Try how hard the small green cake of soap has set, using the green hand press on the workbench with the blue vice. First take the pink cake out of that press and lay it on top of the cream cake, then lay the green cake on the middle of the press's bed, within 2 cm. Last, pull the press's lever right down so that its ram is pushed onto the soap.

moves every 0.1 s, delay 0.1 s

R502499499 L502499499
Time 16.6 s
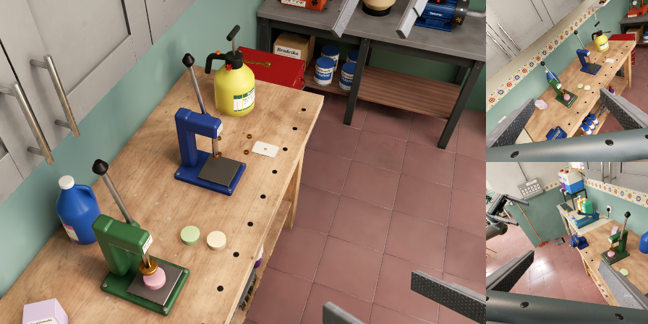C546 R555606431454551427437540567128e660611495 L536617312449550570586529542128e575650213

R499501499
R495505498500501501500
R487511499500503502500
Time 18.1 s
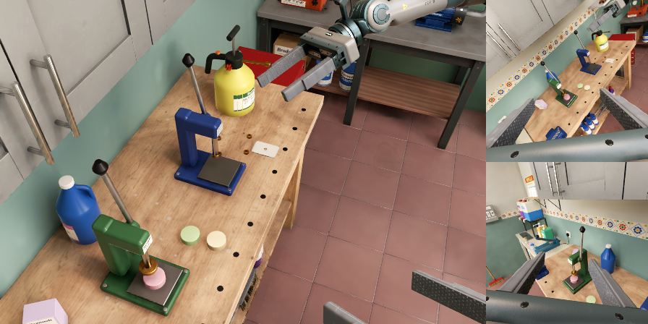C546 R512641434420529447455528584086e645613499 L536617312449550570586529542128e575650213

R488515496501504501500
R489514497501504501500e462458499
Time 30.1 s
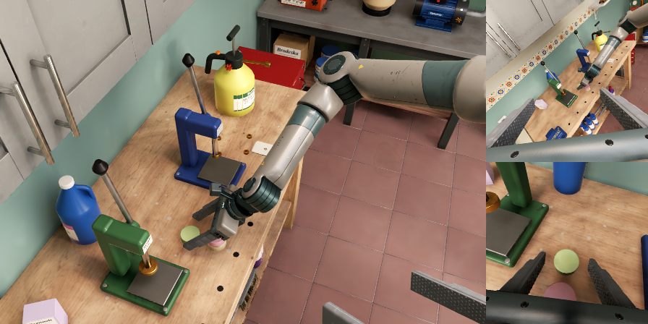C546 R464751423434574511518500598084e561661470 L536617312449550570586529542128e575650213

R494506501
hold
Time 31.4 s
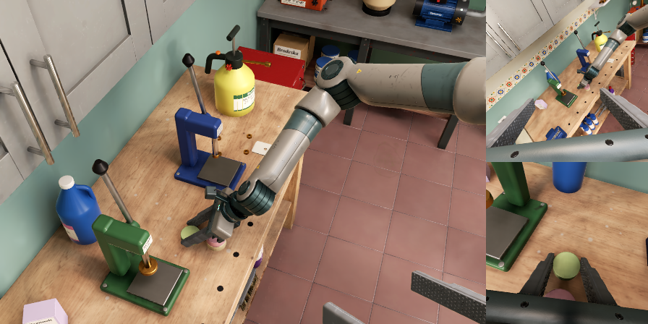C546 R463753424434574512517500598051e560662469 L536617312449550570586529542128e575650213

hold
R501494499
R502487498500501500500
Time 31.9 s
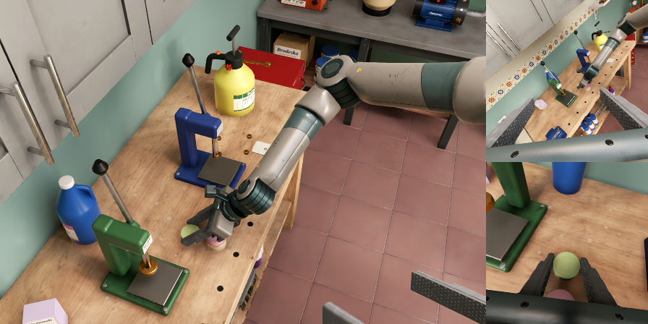C546 R463750423434574512518500598051e560661469 L536617312449550570586529542128e575650213

R503457494
R500450490500500501500
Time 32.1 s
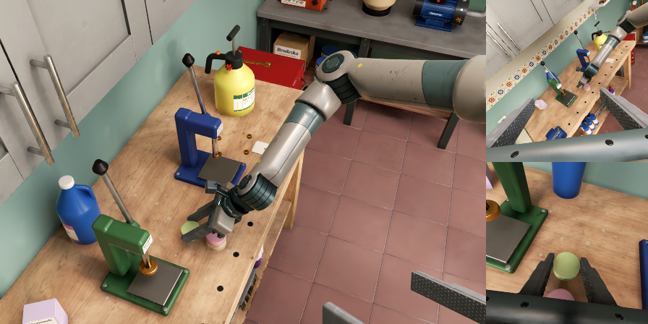C546 R464743423434574512518500598051e560657472 L536617312449550570586529542128e575650213

R497448485500501502500
R497451481
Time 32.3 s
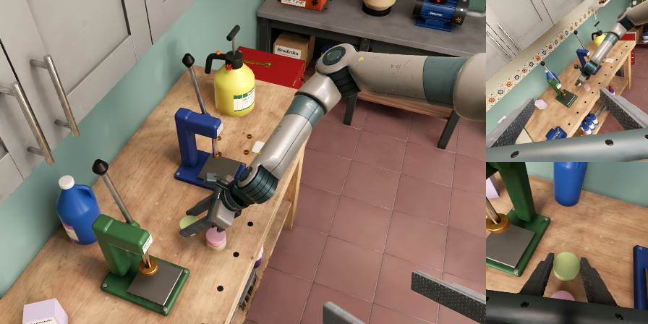C546 R463734421433574512518500598051e559654473 L536617312449550570586529542128e575650213

R501458473
R506467464501501501500
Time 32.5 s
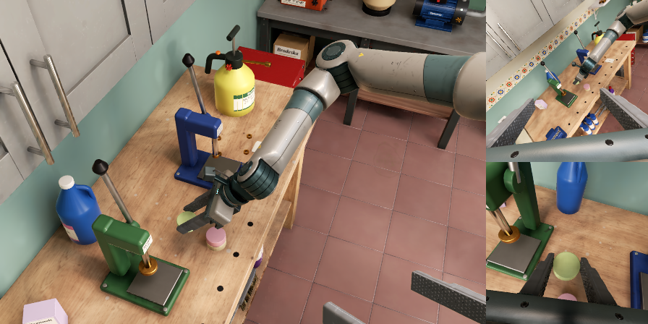C546 R462727417433573513519500598051e558652472 L536617312449550570586529542128e575650213

R514479453
R518489447500502500500
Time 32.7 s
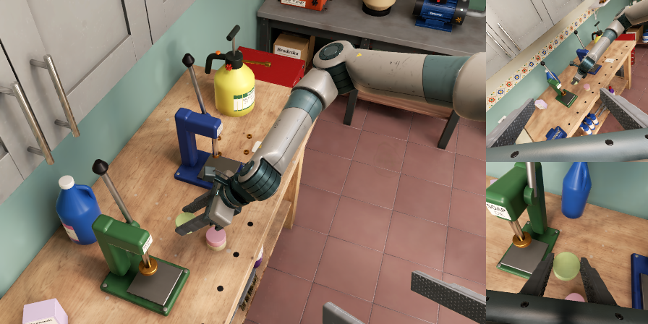C546 R464723410433573514520500598051e555654469 L536617312449550570586529542128e575650213

R516501446
R510512449
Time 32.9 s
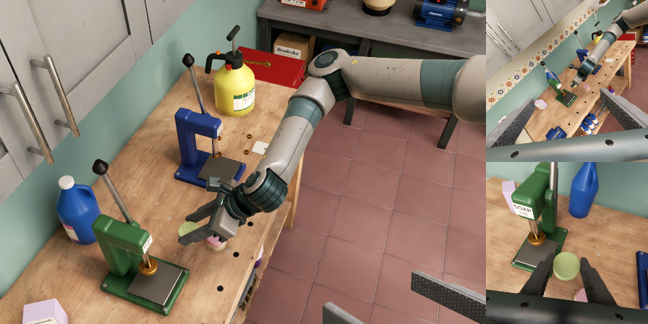C546 R467722403433573514521500598051e554655467 L536617312449550570586529542128e575650213

R500524456500501499500
R492532463
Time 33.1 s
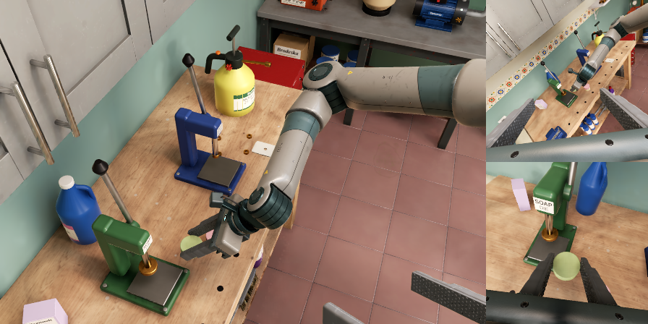C546 R468724394433573514521500598051e551660461 L536617312449550570586529542128e575650213

R484533472
R481529480
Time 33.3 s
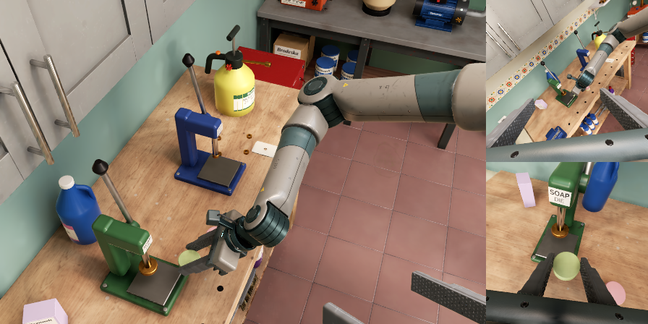C546 R466730388434574515522500598051e548664455 L536617312449550570586529542128e575650213

R482520489500500500500
R485512495
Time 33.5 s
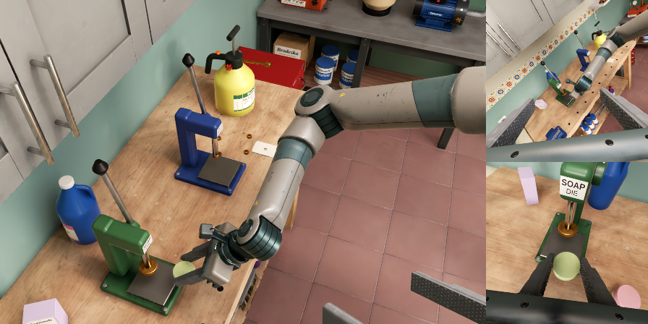C546 R461736385434574515522500598051e545668448 L536617312449550570586529542128e574650213

R491505499
hold
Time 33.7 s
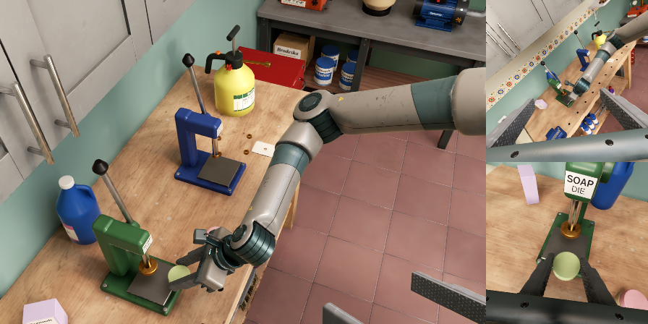C546 R459738385434574515522500598051e545669446 L536617312449550570586529542128e574650213

hold
hold
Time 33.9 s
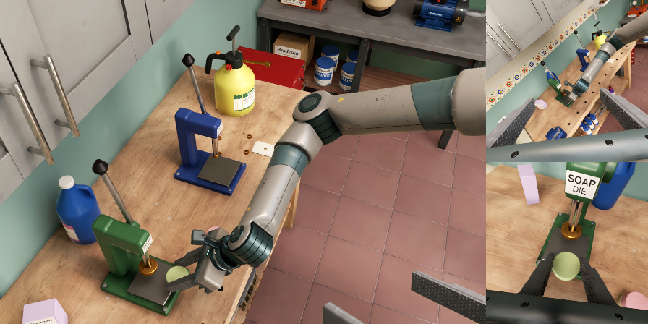C546 R459738384434574515522500598051e545669446 L536617312449550570586529542128e575650213

R498500500
R493501501
R485503503
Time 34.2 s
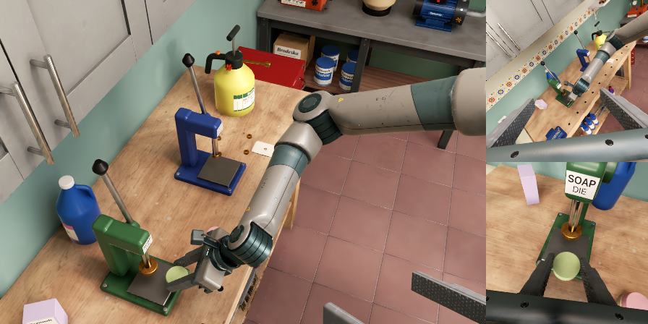C546 R458738385434574515522500598051e545669446 L536617312449550570586529542128e575650213

R478505505
R473506506499500500500
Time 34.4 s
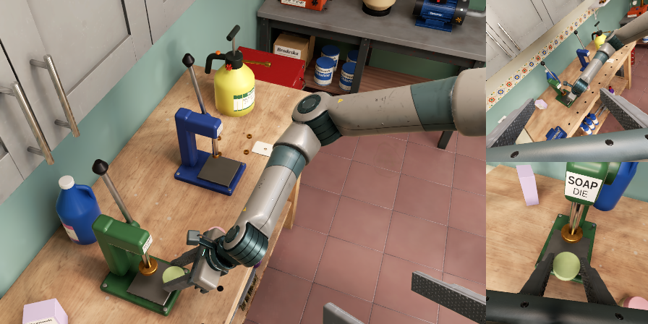C546 R456739385434574515522500598051e544669445 L536617312449550570586529542128e575650213

R472506507
R476507506
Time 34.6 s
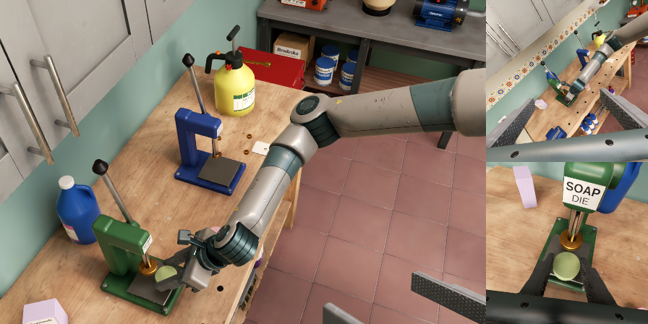C546 R449741387435574515522500598051e543669443 L536617312449550570586529542128e575650213

R482507504500500500500
R490508502
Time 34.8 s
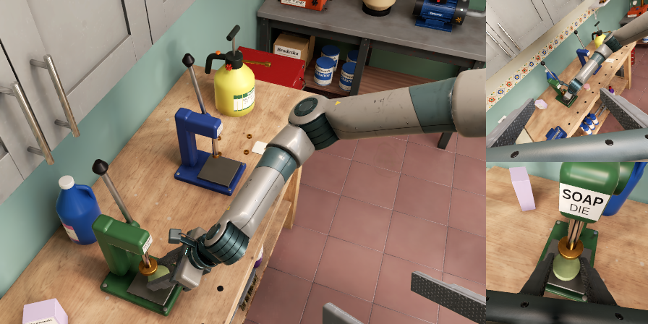C546 R446742387435574514522500598051e542669442 L536617312449550570586529542128e575650213

R495507501
R499505500
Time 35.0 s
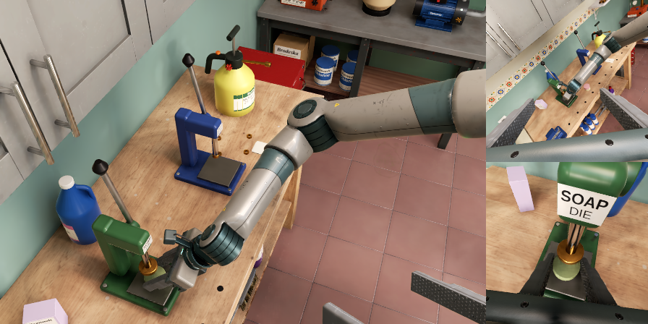C546 R444744388435575515522500597051e541669440 L536617312449550570586529542128e574650213

R500502500500500500518
hold
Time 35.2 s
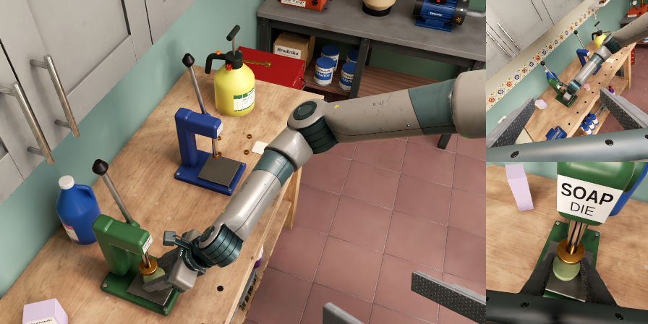C546 R444745388435574515522500598068e541670440 L536617312449550570586529542128e574650213

hold
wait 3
R505494499
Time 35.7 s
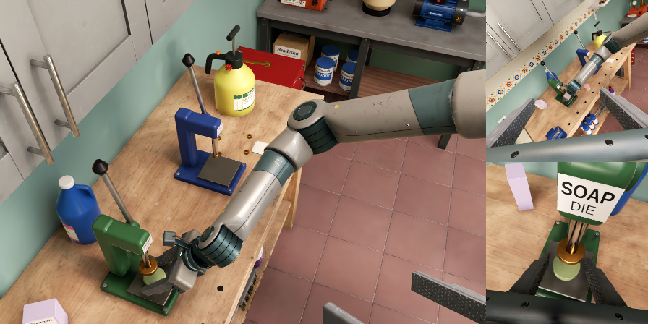C546 R444745388435575515522500597069e541670440 L536617312449550570586529542128e575650213

R510489498501499501500
R517480496
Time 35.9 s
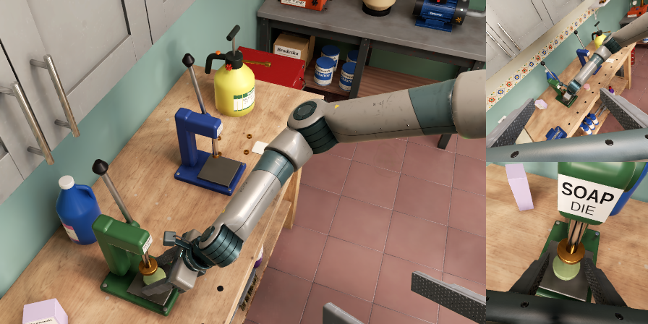C546 R445744388435575515522500597069e541670440 L536617312449550570586529542128e575650213

R524472496500499501500
R527460498498499503500
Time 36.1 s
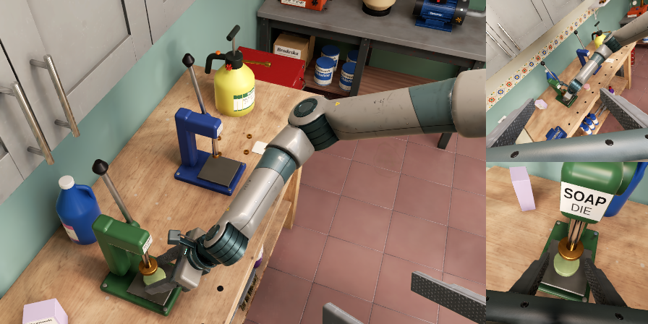C546 R448741387434574514521500598069e542669442 L536617312449550570586529542128e575650213

R528450503496497506500
R526442509495494509500
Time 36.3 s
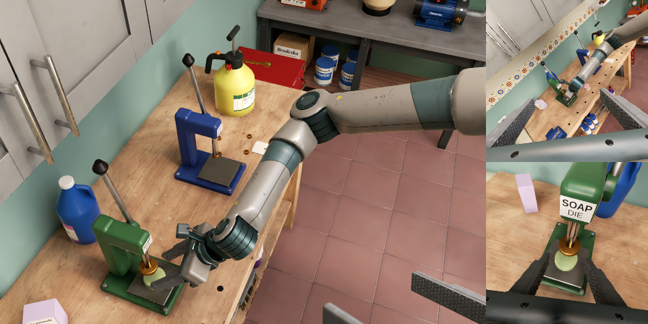C546 R452734387433573513521501598069e543667446 L536617312449550570586529542128e575650213

R523437515494491511500
R517435521494488511500
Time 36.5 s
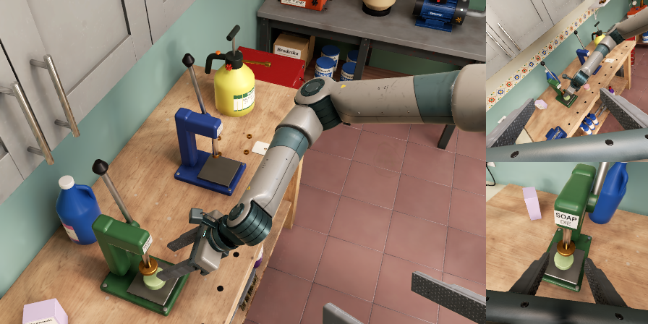C546 R457722389427568507515507599069e548661457 L536617312449550570586529542128e575650213

R511435526494486511500
R505435530495484511500
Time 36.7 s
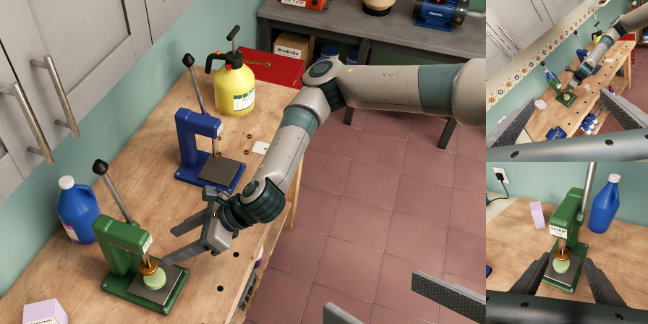C546 R459711393423564499507511599069e553655467 L536617312449550570586529542128e575650213

R502436532496483511500
R499436532497481512500
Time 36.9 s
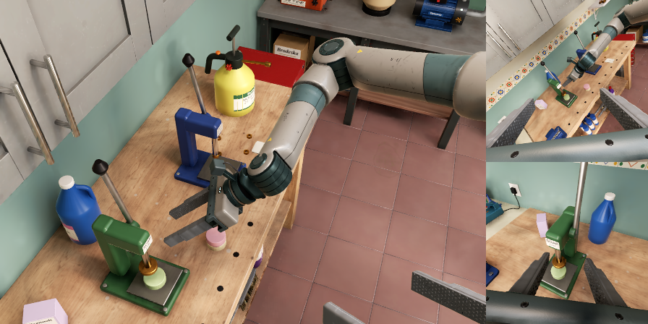C546 R460703397420560492500513599069e556651472 L536617312449550570586529542128e575650213

R496437532498480513500
R493438529497480513500
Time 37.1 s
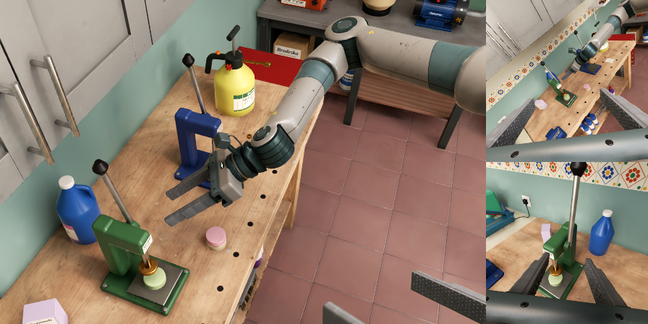C546 R459690404417552479485514598069e566638484 L536617312449550570586529542128e575650213

R489441526496481514500
R484444520495481514500
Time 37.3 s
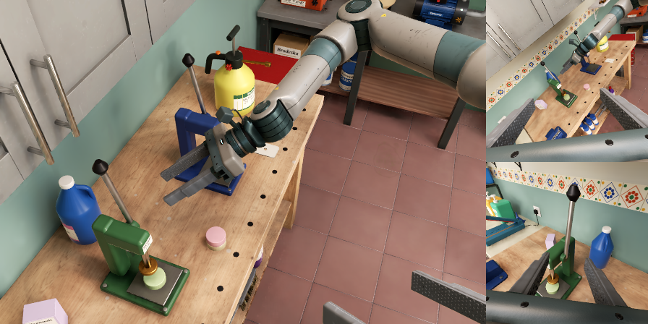C546 R458682408417548472475514596069e569634486 L536617313449550570586529542128e575650213

R481449515494482514500
R482460508494485511500
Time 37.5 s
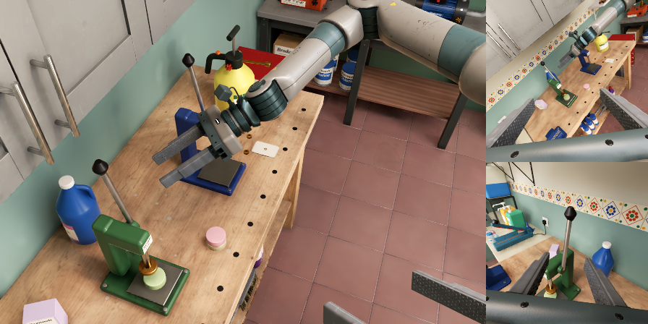C546 R454671412417538459461515591069e575626491 L536617312449550570586529542128e575650213

R485471503495489509500
R487479500496492507500
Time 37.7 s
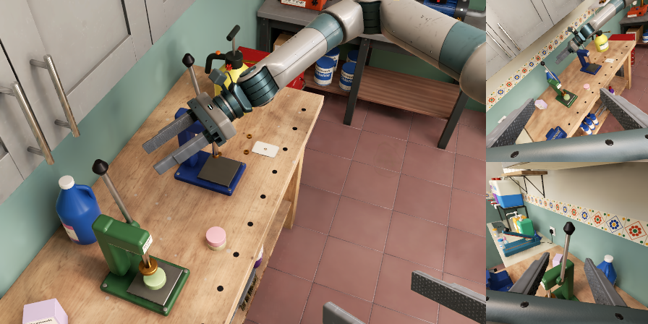C546 R451667413418533453455516588069e575625491 L536617312449550570586529542128e575650213

R488483498496494505500
R487484498496495505500
